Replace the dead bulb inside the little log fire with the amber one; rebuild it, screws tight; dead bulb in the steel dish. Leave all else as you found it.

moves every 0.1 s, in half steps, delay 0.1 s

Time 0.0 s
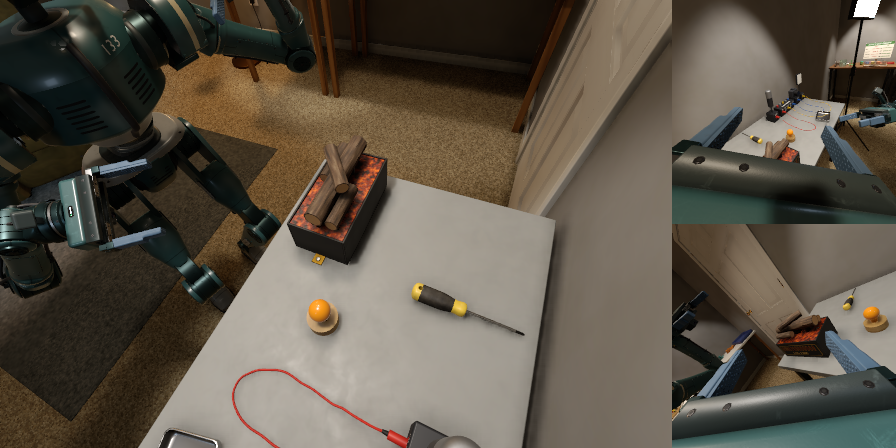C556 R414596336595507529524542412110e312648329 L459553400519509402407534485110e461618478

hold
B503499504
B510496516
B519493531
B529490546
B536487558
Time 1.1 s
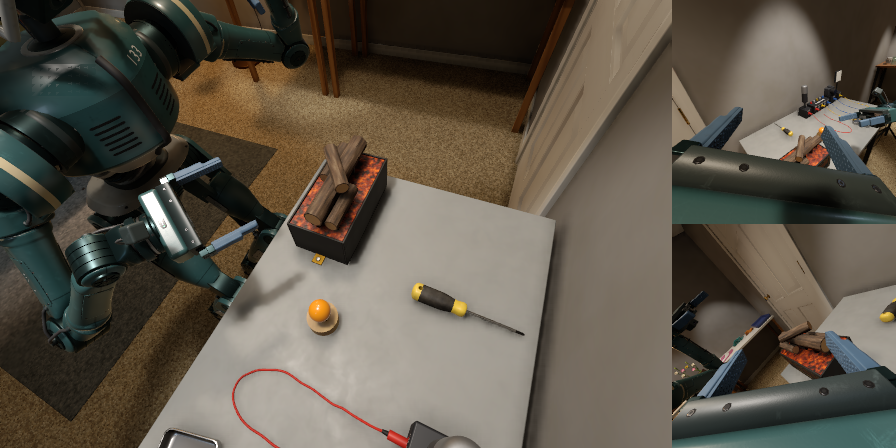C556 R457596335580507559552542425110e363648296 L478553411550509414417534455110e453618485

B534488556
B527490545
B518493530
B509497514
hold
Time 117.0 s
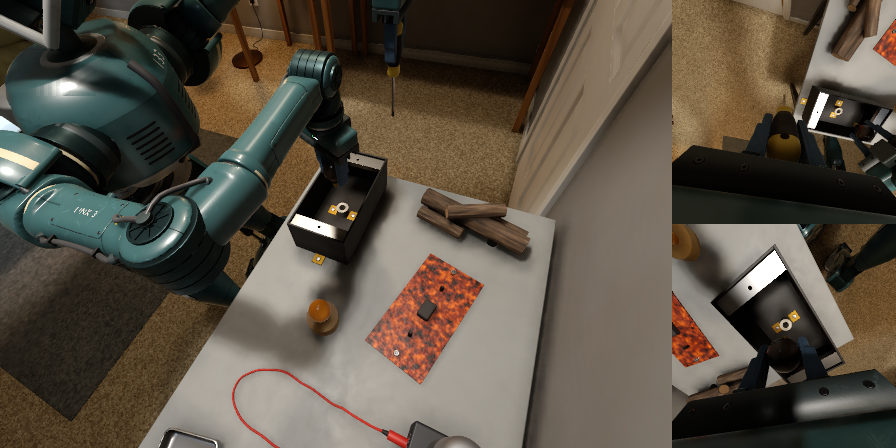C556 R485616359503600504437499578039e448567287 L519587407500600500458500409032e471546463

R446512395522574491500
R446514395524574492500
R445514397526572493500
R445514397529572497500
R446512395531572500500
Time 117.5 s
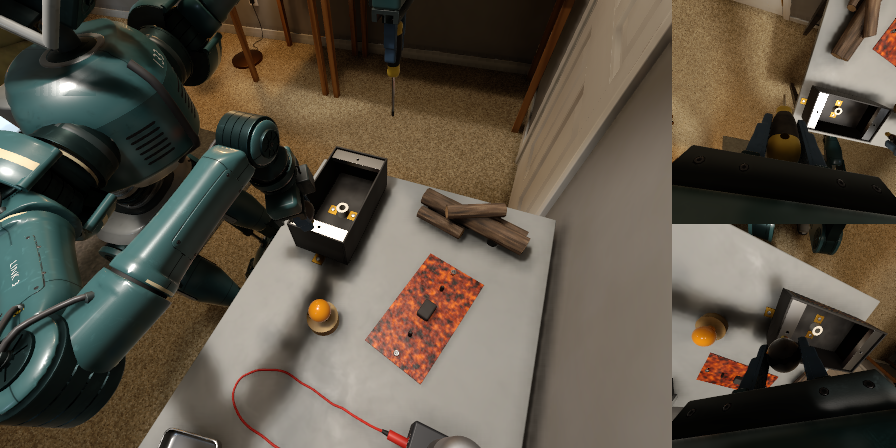C556 R471619332518597518497482598039e418574256 L519587407500600500458500409032e471546463

R446510395533570501500
R446510395534568504500
R446508395535566507500
R446506395537566508500
R446506395538564509500
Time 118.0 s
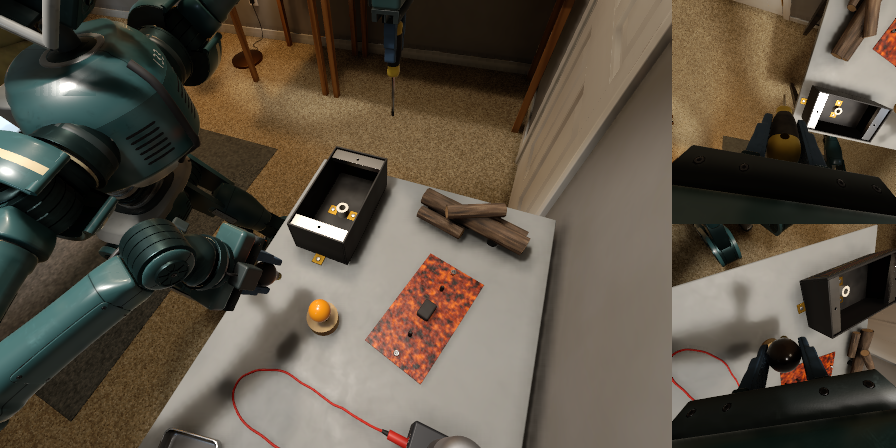C556 R457621304531589532554455572039e372580247 L519587407500600500458500409032e471546463

R444506395542564510500e355502533
R445506393543562513500e376504539
R445504393545560514500e400504541
R444504395545556517500e422502541
R443504394547554518500e441504535
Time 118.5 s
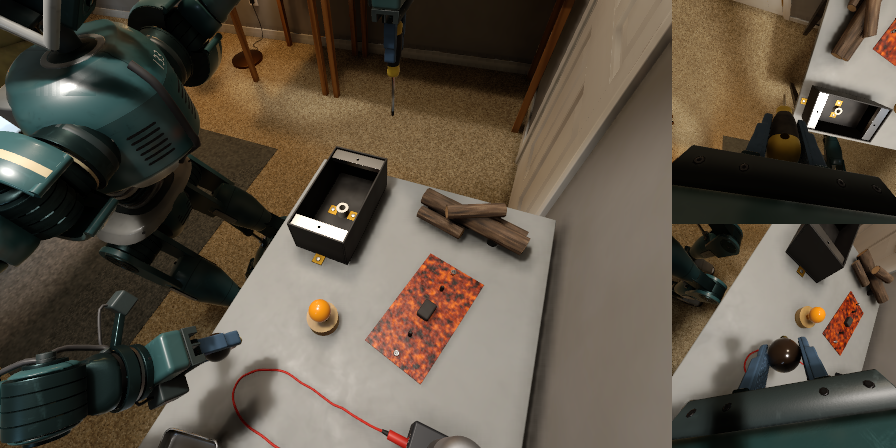C556 R441622274545577545585448504039e341580257 L519587407500600500458500409032e471546463

R443504396549552519500e460504524
R443502396550550521500e476502517
R444502395552548522500e490500506
R444500395553546523500e507498495
R444504399552542525500
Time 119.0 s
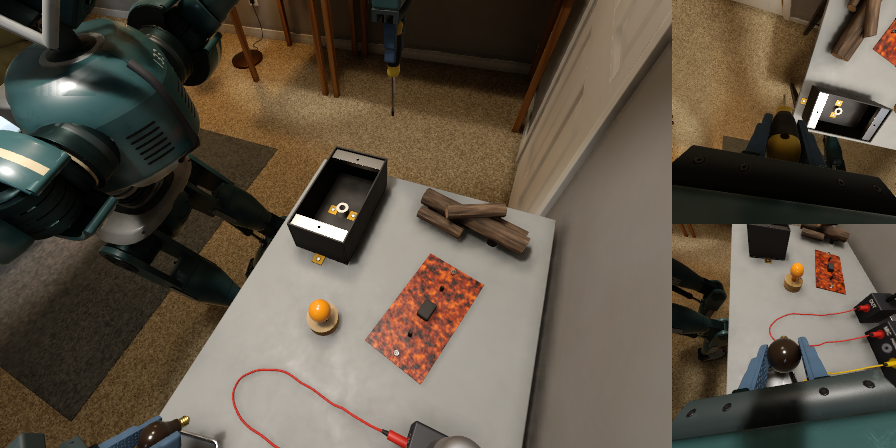C556 R427623249554563555582472451039e336581260 L519587407500600500458500409032e471546463

R455524418541532521500
R469542443528522515500
R483534471516512508500
R496514491
hold
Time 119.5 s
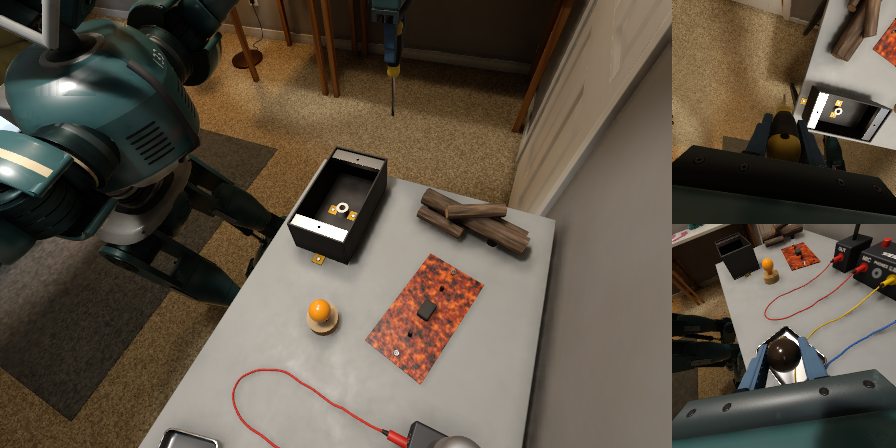C556 R418629233559554560571500429039e341580257 L519587407500600500458500409032e471546463

hold
hold
hold
hold
R509528514
R518556525
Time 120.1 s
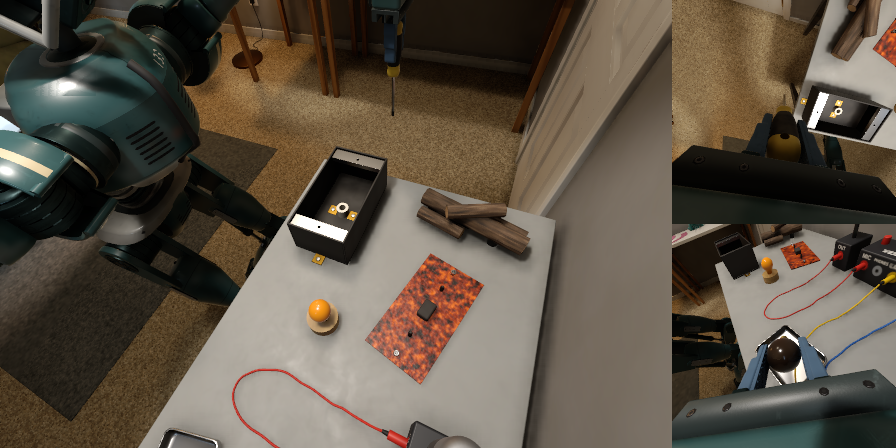C556 R419633234559555559571500429039e341581257 L519587407500600500458500409032e471546463

R521568529
R518566525
R511560517
R505550507
R500528500
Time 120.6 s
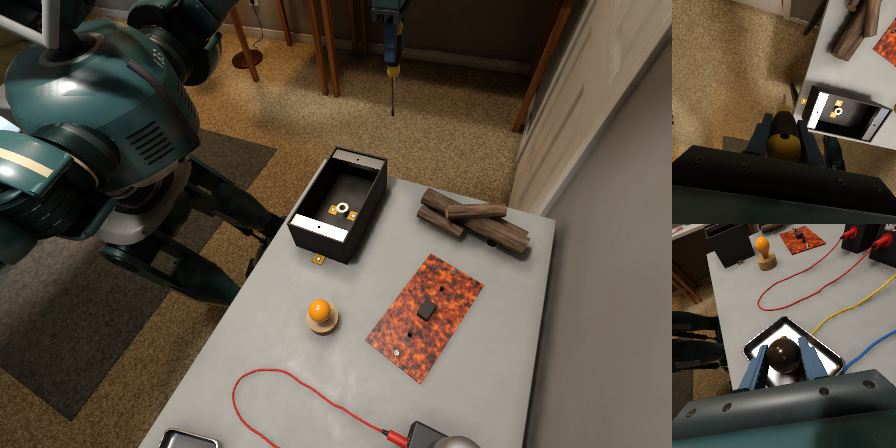C556 R423647239559554560571500429039e346582255 L519587407500600500458500409032e471546463

R498510499
hold
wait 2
R500504500
R500508500
R500510500
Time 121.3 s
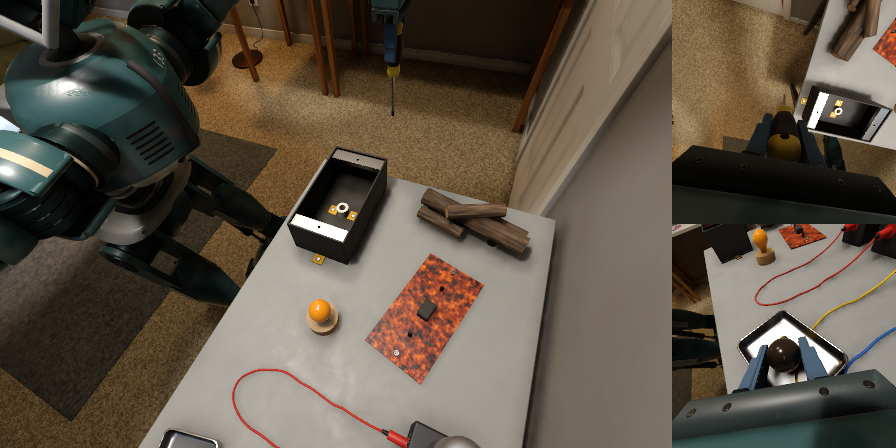C556 R423649239559554559571500429040e347582254 L519587407500600500458500409032e471546463

R500510500e503508499
R502512501
R500512500
R500510500
R500500500
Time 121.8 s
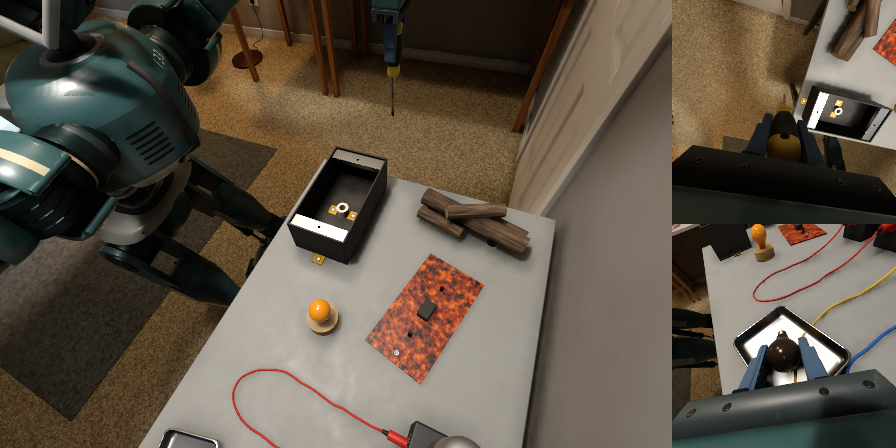C556 R423651239559554560571500429040e348583254 L519587407500600500458500409032e471546463

hold
hold
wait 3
R500506500
R500510500
hold
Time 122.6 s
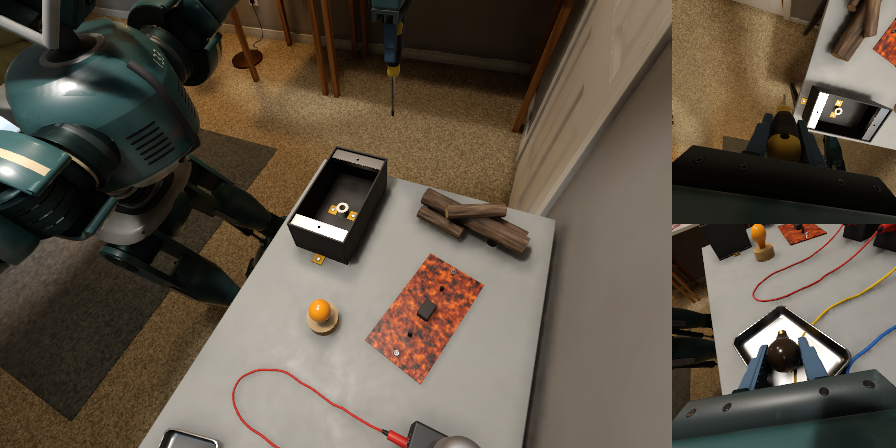C556 R423651239560554559571499429039e348583254 L519587407500600500458500409032e471546463

hold
R501502498500500500500
hold
hold
hold
R500500500500500500500
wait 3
R500500500500500500511
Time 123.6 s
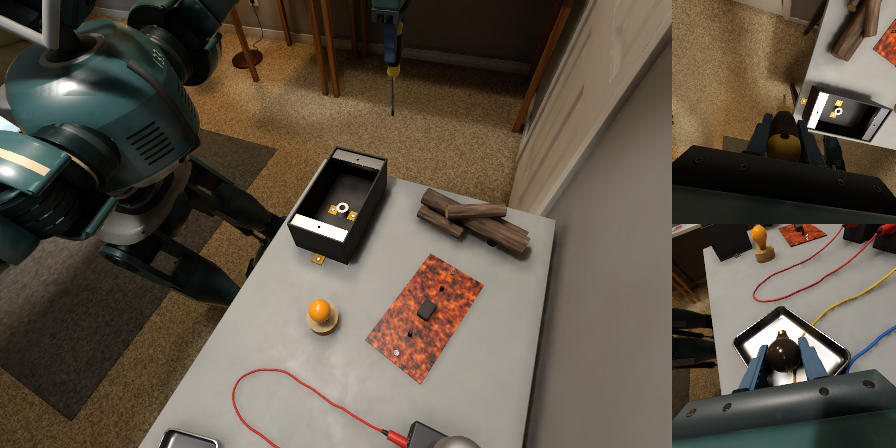C556 R423651239560553560571499430040e348583254 L519587407500600500458500409032e471546463

hold
hold
hold
hold
R496480495499500502500
R489448490496500503500
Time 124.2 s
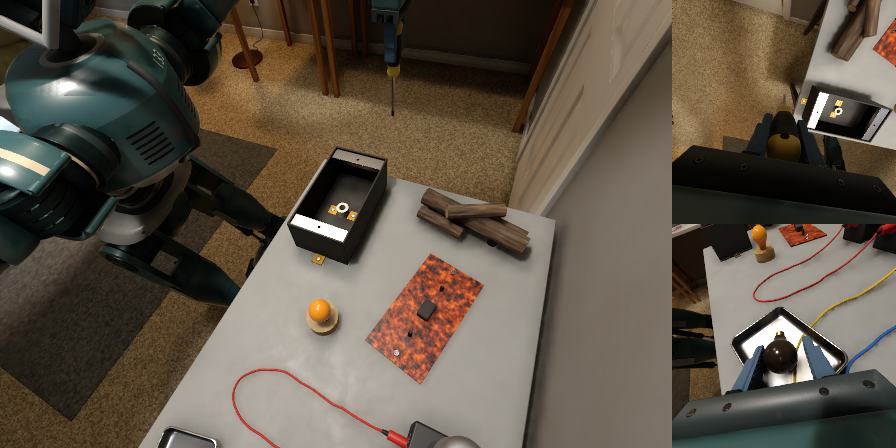C556 R423651239560554560571500430050e347583254 L519587407500600500458500409032e471546463

R500434504482488495500
R528436533462472487503
R556456561442456481500
R572478578431444478500
R581490587426434477500e523498485
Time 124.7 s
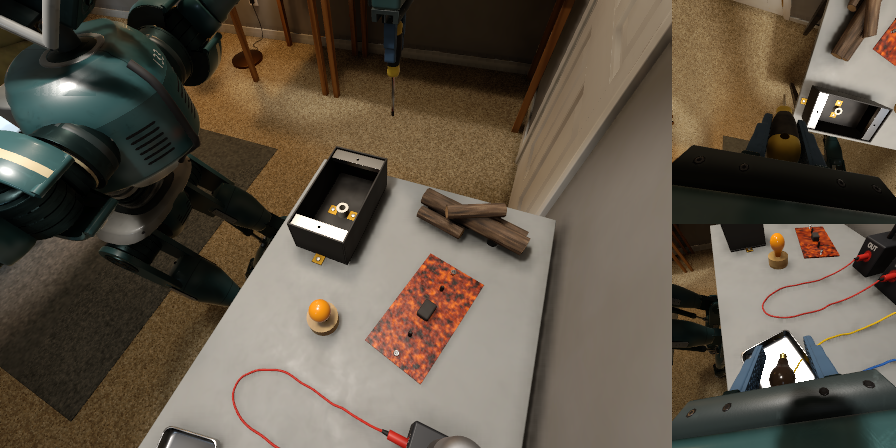C556 R432637249551570551585468459053e341580257 L519587407500600500458500409032e471546463

R582490590429428481504e543502477
R580488589432422483500e566502469
R580486589435418487500
R579484586439414491500
R579480586443410497500
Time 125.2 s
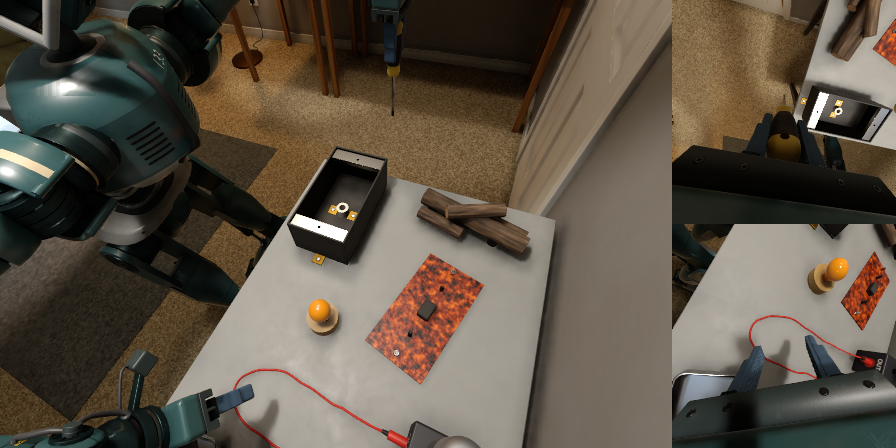C556 R451634270534588533580455539057e361580249 L519587407500600500458500409032e470546463

R578478583447408502500
R577474583452406506500e672488499 Le499500502
R577472585458402512500e683478521
R577472585462400516500e678472543
R562496571472418515500e640484548
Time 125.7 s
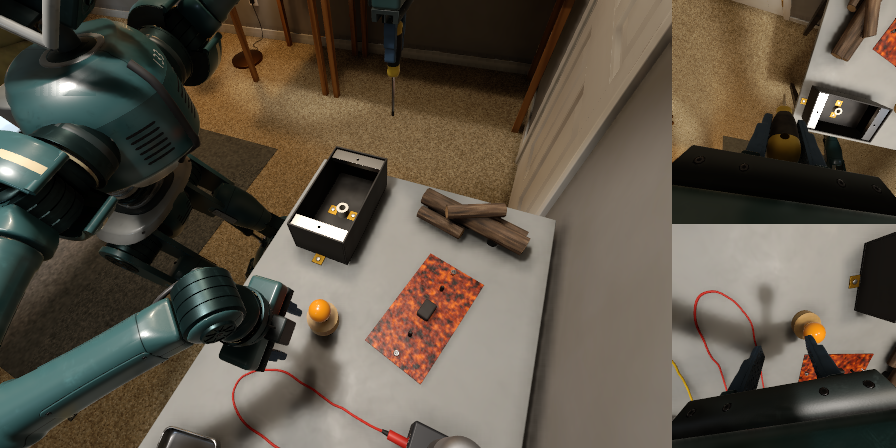C556 R471627292510599509516489598057e406577251 L519586407500600500458500409032e471546463

R536528543483450511500e583500536
R513538518493478505500e537506519
R504520505e509504505
R502502501e500500500
hold
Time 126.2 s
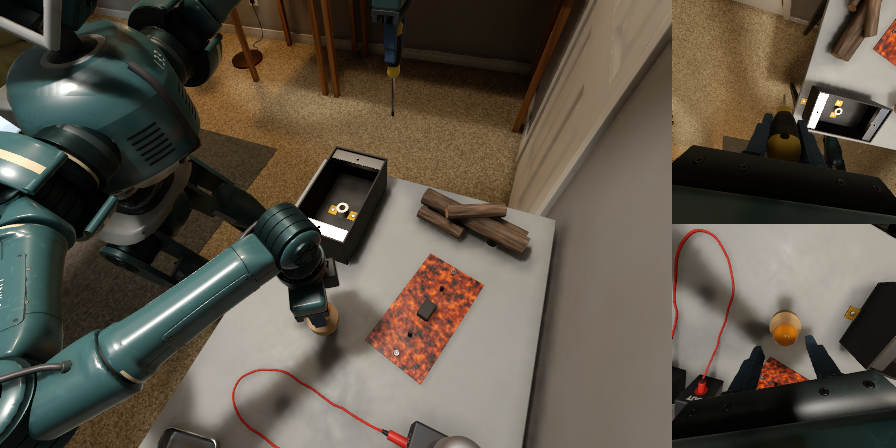C556 R479632300501600499484501599057e418577256 L519587407500600500458500409032e470546463

hold
hold
hold
R496524503
R494548503
R495558502
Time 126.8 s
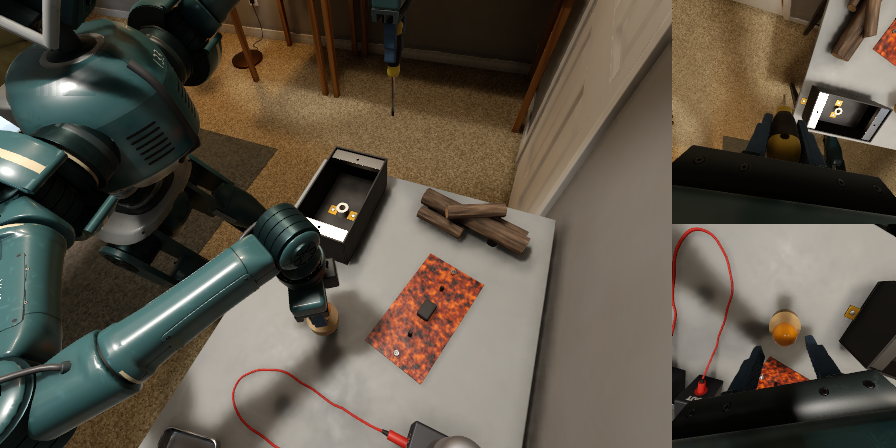C556 R478635301501600500484501599057e418579256 L519587407500600500458500409032e471546463

R497552501
R500540500
R500524500
R500512500
hold
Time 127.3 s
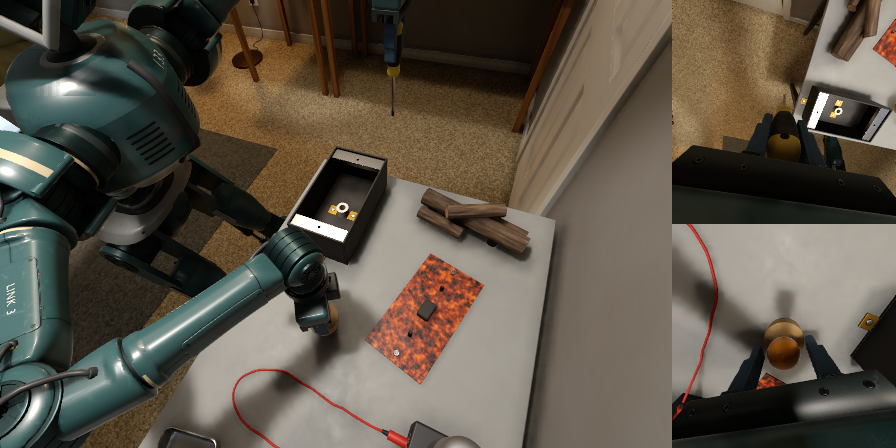C556 R478645301501600499484501599057e418582256 L519587407500600500458500409032e471546463

hold
R500498500500500500480
hold
R500500500
hold
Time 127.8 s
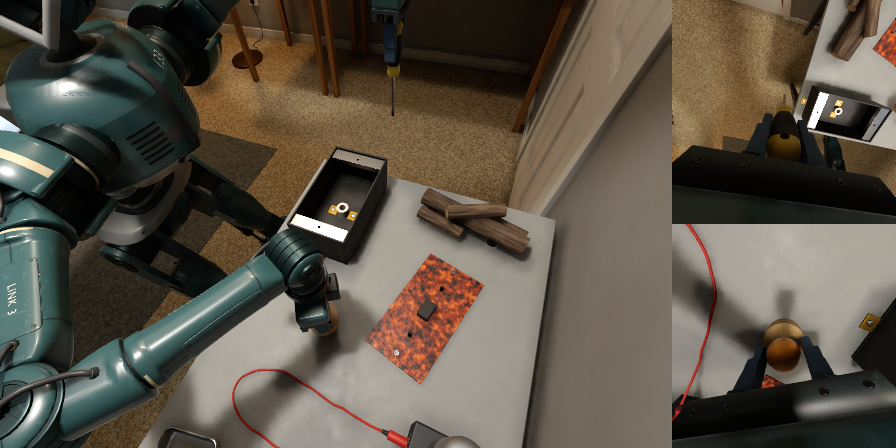C556 R478646301501600499484501599040e418582256 L519587407500600500458500409032e471546463

hold
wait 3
R500490500
R500480500
R500466500
R500454500
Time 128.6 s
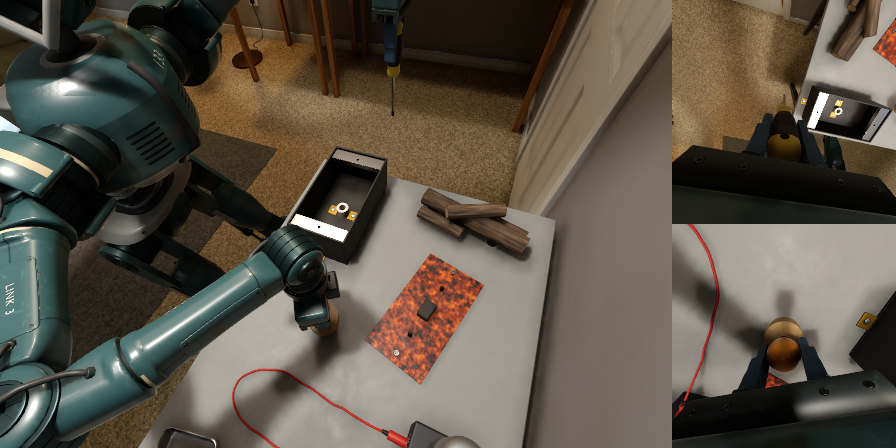C556 R478640301501600499484501599039e418581256 L519587407500600500458500409032e470546463

R503434506
R502420517
R508416545500494500500
R511428574499486502500e551460536
R516452599499478502500
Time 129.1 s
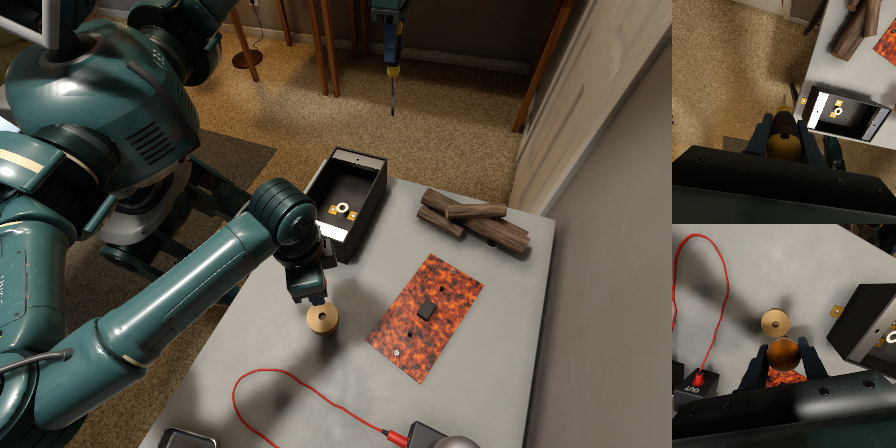C556 R479623310501600500479501598039e423573260 L519587407500600500458500409032e471546463

R519474611499468502500
R520490618502462501500
R518498617502460501500
R518500617502460501500
R519502620500460500500
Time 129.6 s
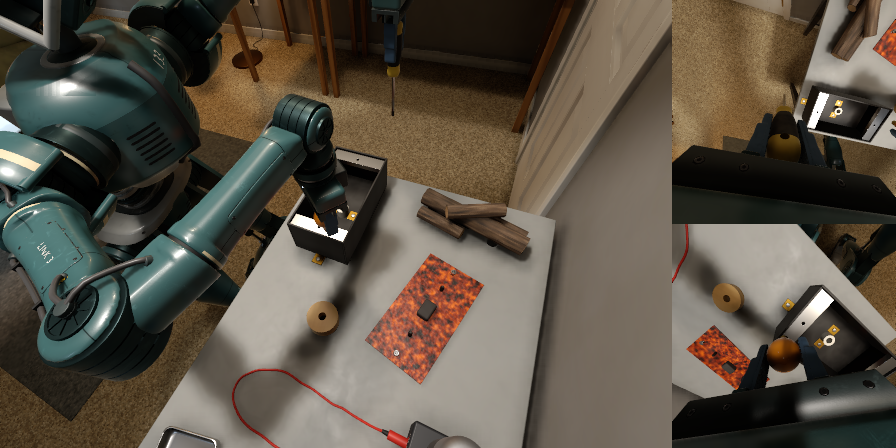C556 R484619340500600500449500586039e443571278 L519587407500600500458500409032e470546463

R518506617500462500500
R517514610500462500500e546498589
R513540574502474501500
R506562537502488501500
R501550512501496498500
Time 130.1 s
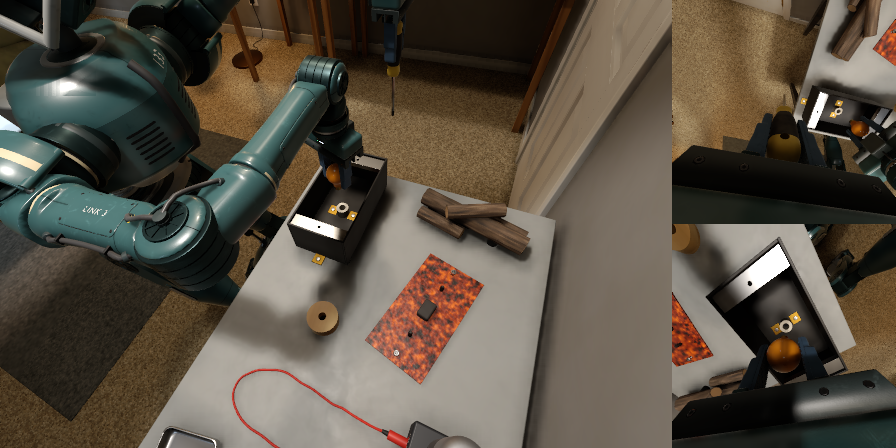C556 R488628363499600500428499569039e453573297 L519587407500600500458500409032e470546463

hold
hold
hold
hold
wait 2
R501524498
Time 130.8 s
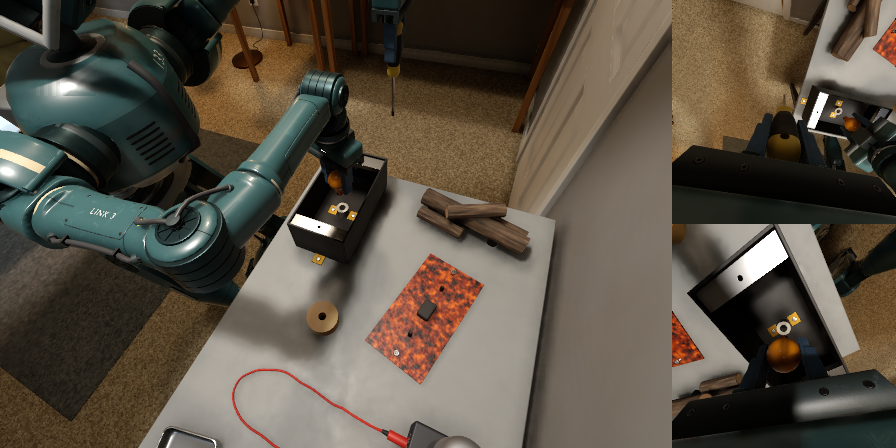C556 R488629364500600500428500569039e453574297 L519587407500600500458500409032e470546463

R501546498
R501554498
R502542501
R499524502
hold
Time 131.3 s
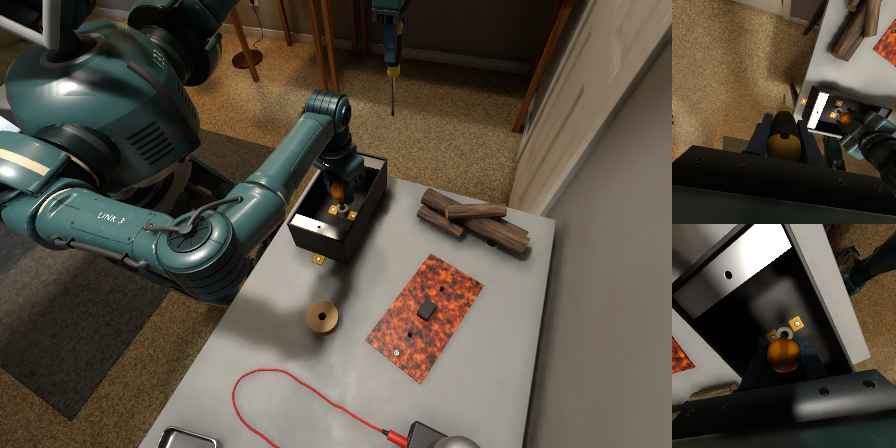C556 R488639363500600500428500569039e453580297 L519587407500600500458500409032e470546463

hold
hold
R500502500
R500506500
R500510500
R500512500
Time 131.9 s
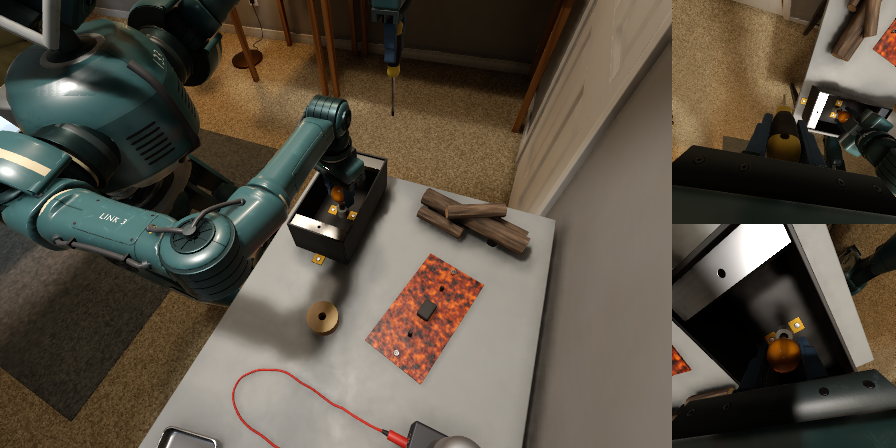C556 R488641363500600500428500569039e453580297 L519587407500600500458500409032e470546463

R500512500
R500510500
R500510500
R500510500
R500500500
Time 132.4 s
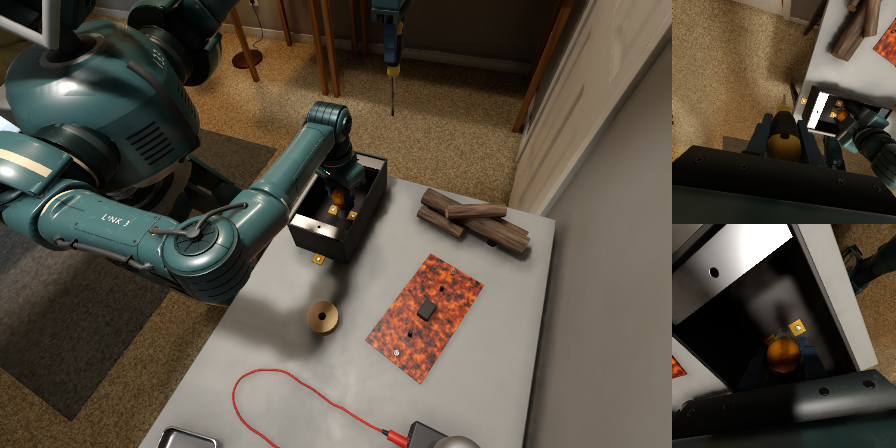C556 R488643363500600500428500569039e453582297 L519587407500600500458500409032e471546463

hold
hold
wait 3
R502500501502548501500
R502502501502594501500
R502502501500616500500
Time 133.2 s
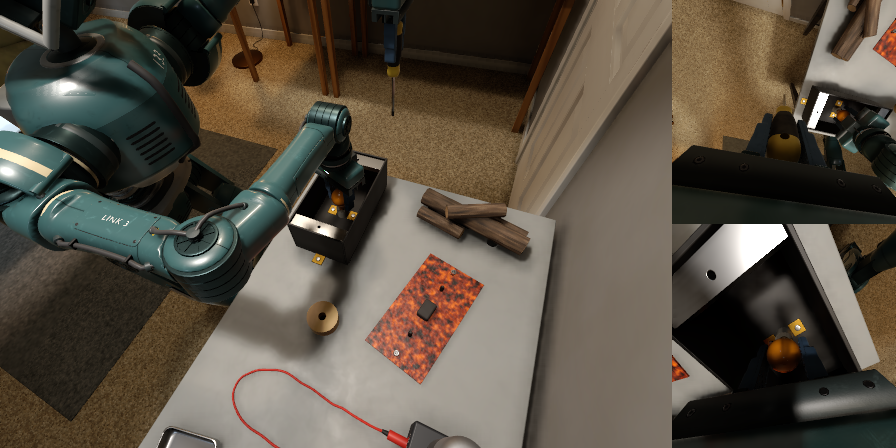C556 R488643363500600500453500588039e453582297 L519587407500600500458500409032e470546463

R502502501500620500500
R502502501501620498500
R502502501501618498500
R501502503500620500500
R501502503500620500500
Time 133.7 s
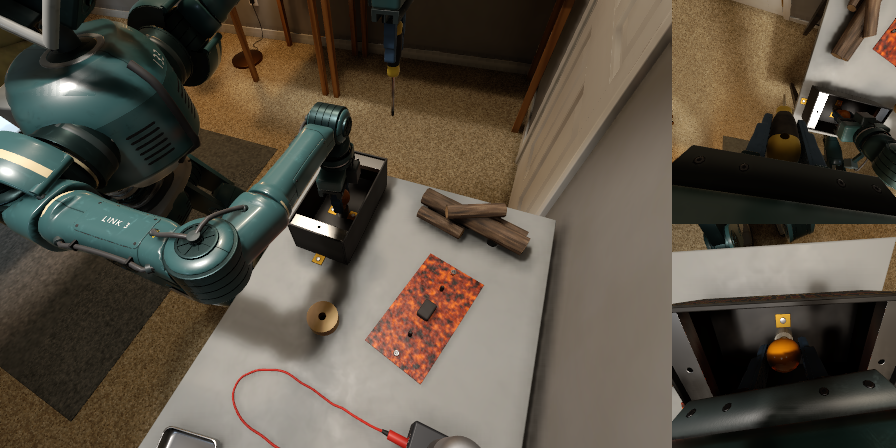C556 R488643363500600500556500583039e453583297 L519587407500600500458500409032e470546463

R501502503501618498500
R501502503501618498500
R501502503501618498500
R501502503501618498500
R501502503501618498500
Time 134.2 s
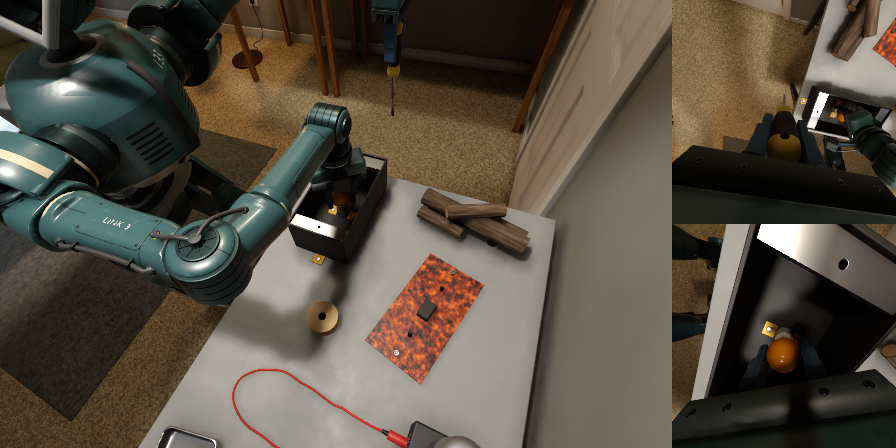C556 R488643363500600500600500501039e453583297 L519587407500600500458500409032e471546463

R501502503500618500500e500496500
R504500502498620499500
R504500502499620497500
R504500502499620497500
R504502502501618498500
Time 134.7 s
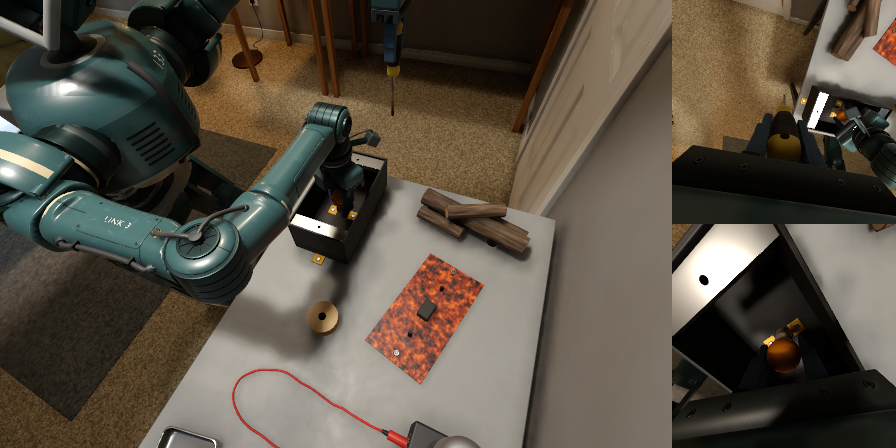C556 R488643363500600500549500413039e453583297 L519587407500600500458500409032e470547463

R502502501501618498500
R502502501499620497500
R502502501498618499500
R502500501500620500500
R502500501501620498500
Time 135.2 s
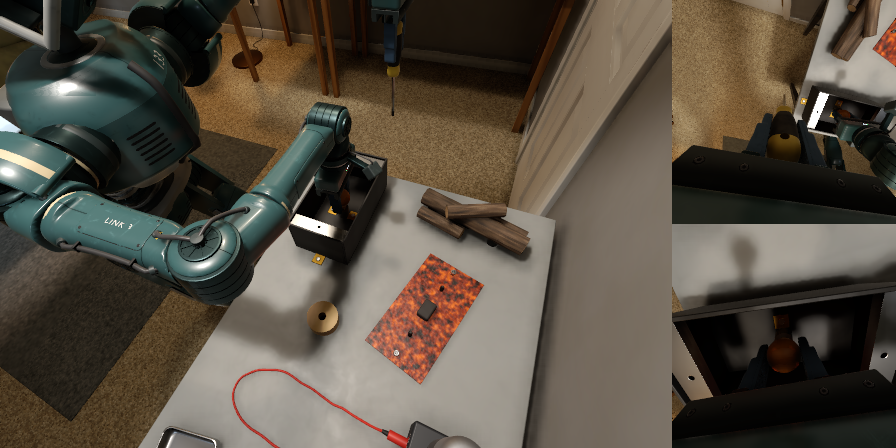C556 R488644363500600499447499415039e453584297 L519587407500600500458500409032e470547463

R502500501501620498500
R502500501500618500500
R502500501500612500500
R502500501498570499500
R502500501500526500500
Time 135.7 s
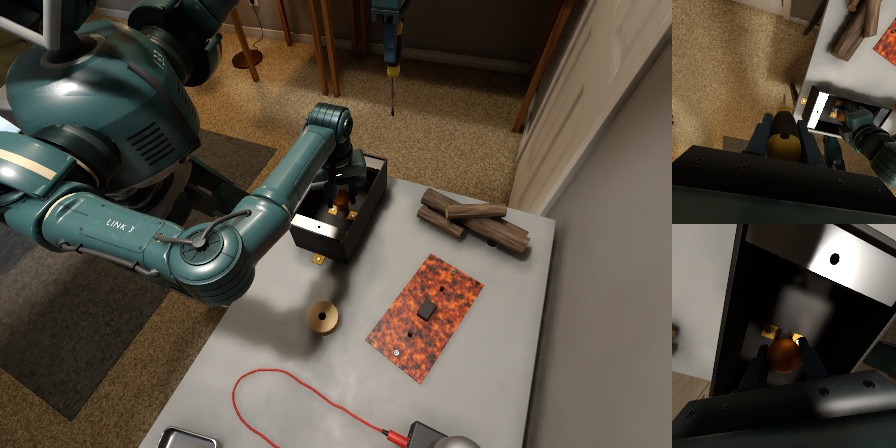C556 R488644363499600500400499504039e453585297 L519587407500600500458500409032e470547463

hold
R502500501501500498500
hold
hold
R502500501500498500511
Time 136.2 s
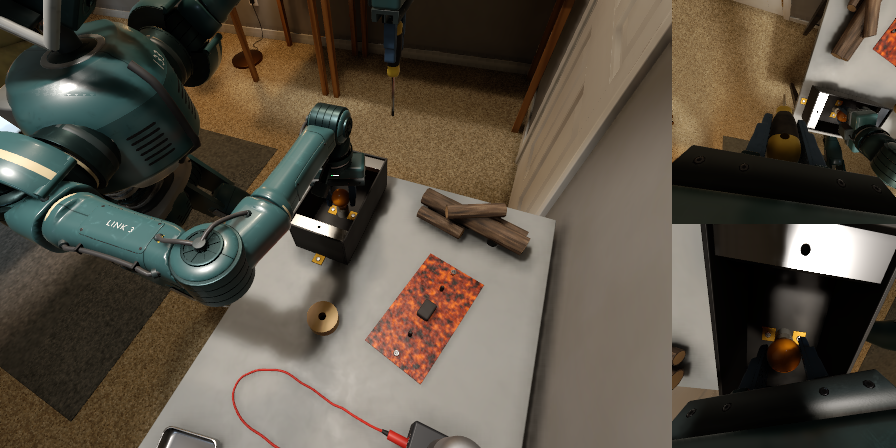C556 R488644363499600500400499507039e453586297 L519587407500600500458500409032e470547463

hold
hold
hold
R500500500500492500500
R500500500500452500500
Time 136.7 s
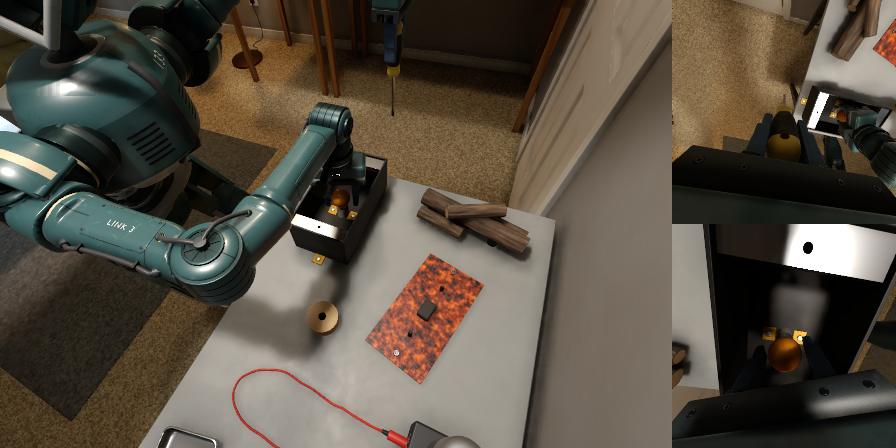C556 R488644363499600500400499504050e453585297 L519587407500600500458500409032e470547463

R500500500500410500500
R498500499500386500500
R498500499500382500500
R500500500500380500500
R500500500500380500500
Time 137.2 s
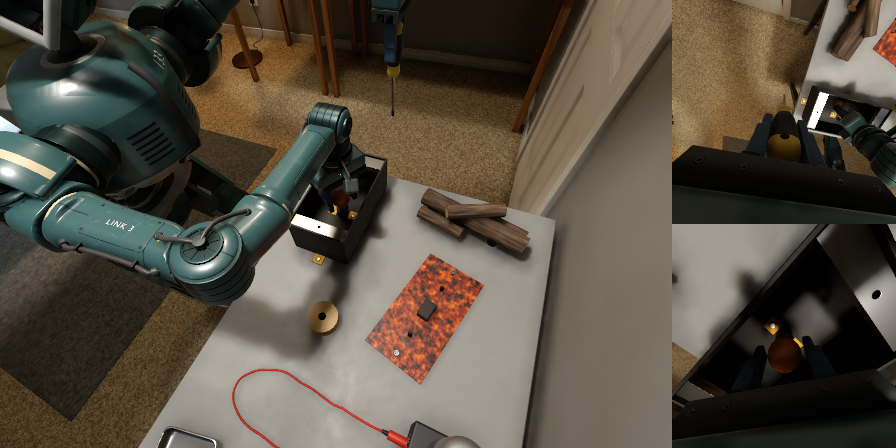C556 R488644363500600500439500421050e453585297 L519587407500600500458500409032e470547463

R500500500500382500500
R500500500500382500500
R502500501499382502500
R502500501499382502500
R500500500500382500500
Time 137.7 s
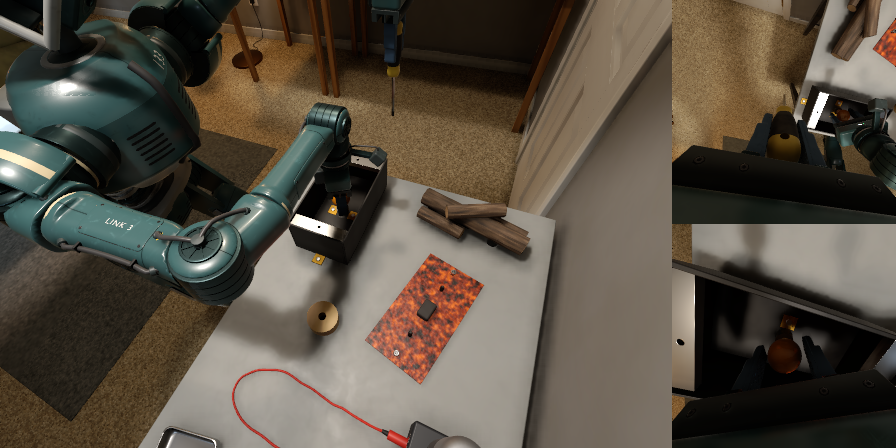C556 R488644363500600499540499408050e453584297 L519587407500600500458500409032e470547463

R500500500502382501500
R500500500502382501500
R500500500500380500500
R500500500500380500500
R500500500500382500500
